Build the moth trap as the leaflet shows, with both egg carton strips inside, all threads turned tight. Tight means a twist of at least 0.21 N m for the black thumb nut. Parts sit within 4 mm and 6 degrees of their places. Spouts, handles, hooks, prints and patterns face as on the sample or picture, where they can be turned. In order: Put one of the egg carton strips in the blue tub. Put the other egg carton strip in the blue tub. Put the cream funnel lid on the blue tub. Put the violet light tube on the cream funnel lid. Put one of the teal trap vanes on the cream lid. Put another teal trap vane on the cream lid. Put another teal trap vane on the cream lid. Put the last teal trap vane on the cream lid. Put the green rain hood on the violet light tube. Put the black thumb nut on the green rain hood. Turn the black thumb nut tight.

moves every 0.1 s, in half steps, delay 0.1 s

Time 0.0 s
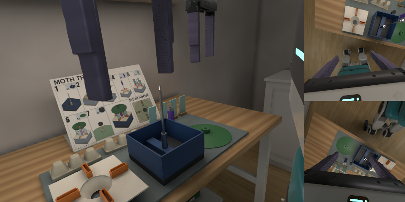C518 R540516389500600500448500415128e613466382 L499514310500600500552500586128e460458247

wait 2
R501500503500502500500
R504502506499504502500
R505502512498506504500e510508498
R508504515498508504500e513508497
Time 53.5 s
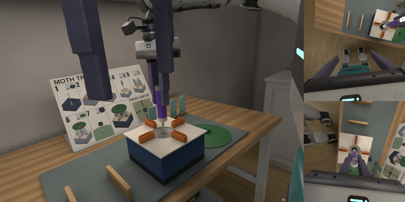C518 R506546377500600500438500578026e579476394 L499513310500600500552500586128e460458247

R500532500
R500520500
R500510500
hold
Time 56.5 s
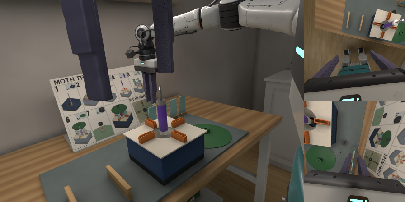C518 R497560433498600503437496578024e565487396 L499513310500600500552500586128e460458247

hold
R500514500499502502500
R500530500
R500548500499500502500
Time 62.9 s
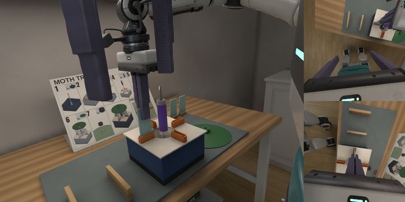C518 R494550367499600499438500578004e565473391 L499514310500600500552500586128e460458247

hold
hold
hold
hold
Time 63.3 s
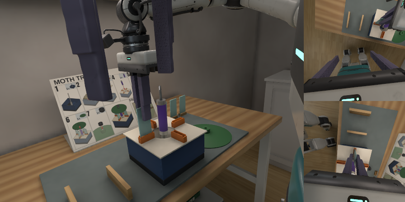C518 R494550367500600499438500578014e565473391 L499513310500600500552500586128e460458247

R500484500
R500466500
R499444506
R500432518502500501510
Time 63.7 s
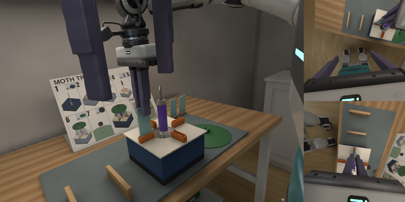C518 R494547367499600499438500578014e565472391 L499513310500600500552500586128e460458247

R502452555e521488499
R503482591e523506507
R507506611500500500500e521520513
R510518613502500501500e521524513
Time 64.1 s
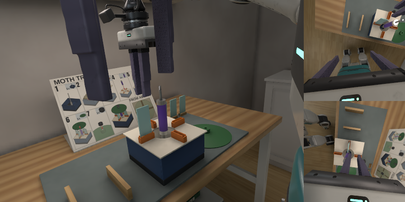C518 R494537381499600500438499578024e569471391 L499513310500600500552500586128e460458247

R515524608e519524512
R516526606504500502500e514524512
R518530607e511524510
R521534605504500502500e509522509
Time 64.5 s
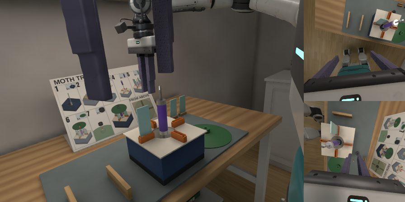C518 R497542405498600500438498578024e573476394 L499513310500600500552500586128e460458247

R525536602
R527538601504500502500
R531540598
R534542593504500500500
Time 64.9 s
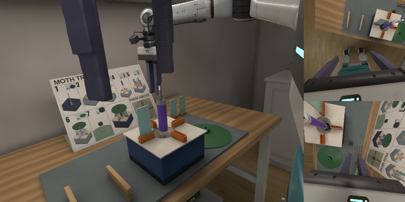C518 R502549425497600502438497578024e574481396 L499513310500600500552500586128e460458247

R529542575
R523540552
R512528526502500501500
R504514509
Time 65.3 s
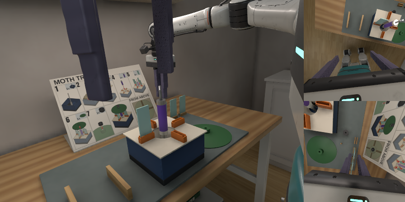C518 R509559442497600503438496578024e573487397 L499514310500600500552500586128e460458247

R499504502
hold
hold
R498514499
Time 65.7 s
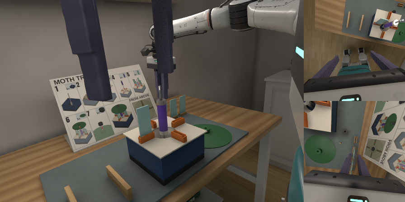C518 R509560442497600503438495578024e573488397 L499513310500600500552500586128e460458247

R498532499502498501500
R498548499
R500554500
R498546499
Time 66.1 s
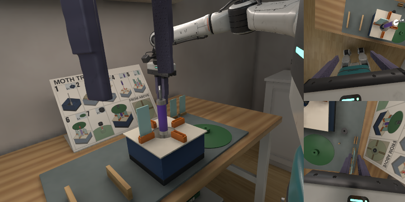C518 R509568442497600504437495577024e573490397 L499513310500600500552500586128e460458247

R498532499
R500514500
hold
hold
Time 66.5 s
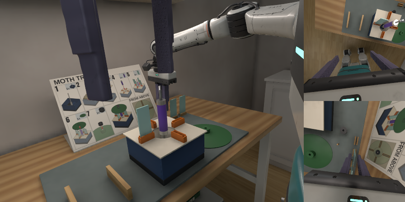C518 R509574442497600504437495578024e572493398 L499513310500600500552500586128e460458247

R498500499500500500476
hold
R500500500
hold
hold
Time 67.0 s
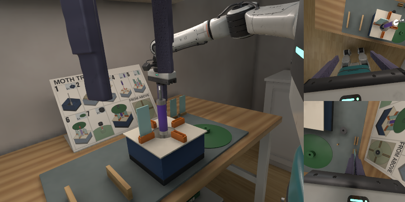C518 R509574442497600504437495578003e572493398 L499513310500600500552500586128e460458247

hold
R500484500
R500468500e504482497
R499450497e502472496
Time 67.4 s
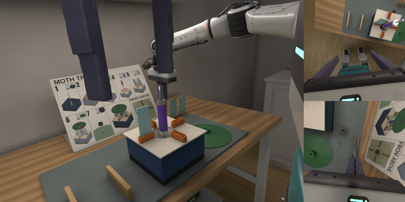C518 R509571442497600504437495578003e572492398 L499514310500600500552500586128e460458247

R500438491e511474496
R505428467e526470497
R511428443498502499500
R514434422496502498500
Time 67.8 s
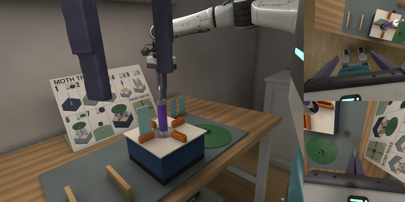C518 R510558437496600504437494578003e576486397 L499513310500600500552500586128e460458247

R515444407494502499500
R516454401
R517458399494500499500
R517462399
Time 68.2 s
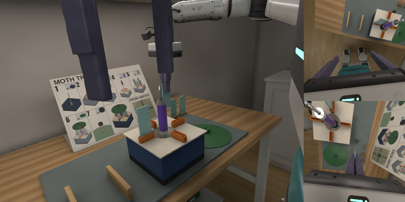C518 R513546418496600503438496578003e587483396 L499514310500600500552500586128e460458247

R516464396494502499500
R517470394
R517478399495500497500e513492496
R514504424e511492496
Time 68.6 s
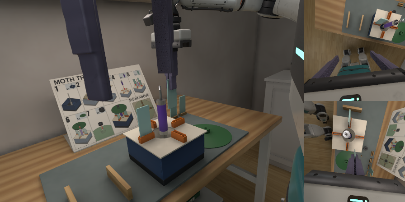C518 R516539398496600500439497579003e593482395 L499514310500600500552500586128e460458247

R508528453
R503528477
R499516493497500501500
hold
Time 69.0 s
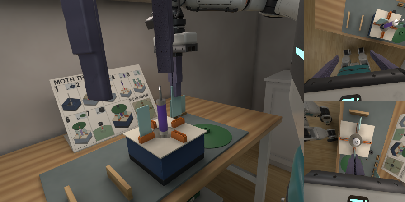C518 R518542387498600499438500579003e594482395 L499514310500600500552500586128e460458247

R500502500
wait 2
R500502500
R502506501503500499500
R502508501504500497500
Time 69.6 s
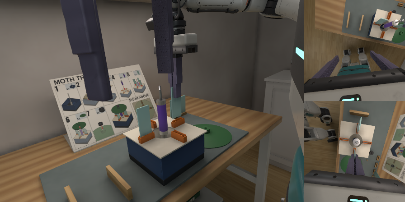C518 R518543387497600498438500579003e594482395 L499514310500600500552500586128e460458247

R500510500
R500510500
R500510500
R502510501
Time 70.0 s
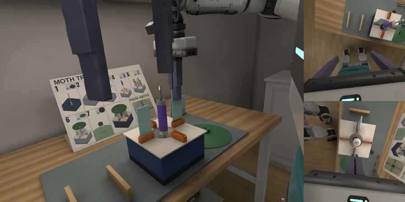C518 R518545387498600500438499579003e594482395 L499514310500600500552500586128e460458247

R500510500
R500510500
R500508500
R500508500
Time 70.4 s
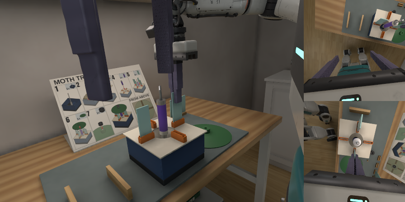C518 R518547387498600500438499579003e594483395 L499513310500600500552500586128e460458247

R500510500
R500510500
R500508500
R500506500
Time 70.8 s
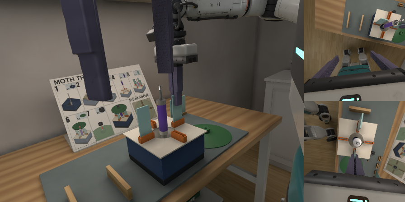C518 R518549387498600500438499579003e594484395 L499513310500600500552500586128e460458247

hold
hold
hold
R500500500500502500511
hold
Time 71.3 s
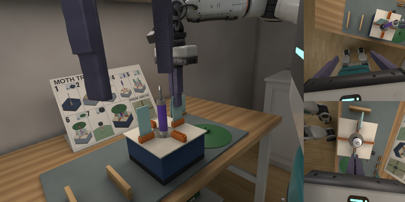C518 R518550387498600500438499579003e594484395 L499513310500600500552500586128e460458247

hold
hold
hold
hold
